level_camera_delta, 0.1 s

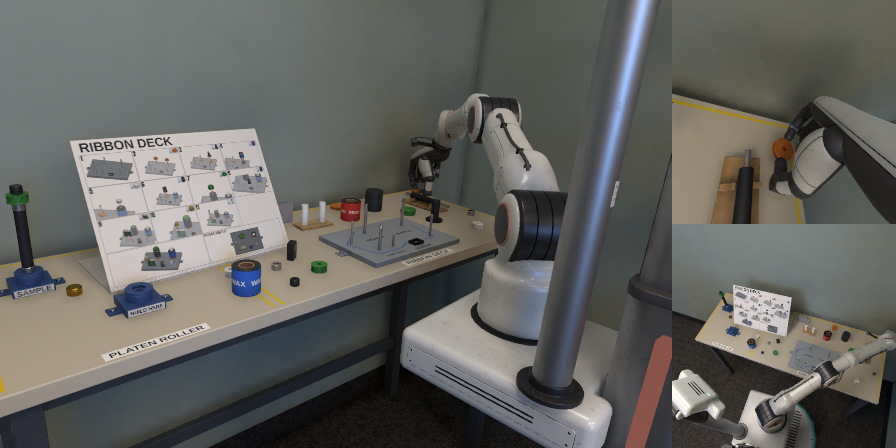R 306 440 1670, 0 100 3, -25 -3 97, 20, tips 24 37 155, 24 97 156, 9 61 93, -14 58 83, -30 59 75. Base. Camera 450, 2 32 95, 100 -5 0

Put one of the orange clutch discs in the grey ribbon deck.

R497462489500504500485t501506498i501494498m499501497r499501498l500501498 B500500500
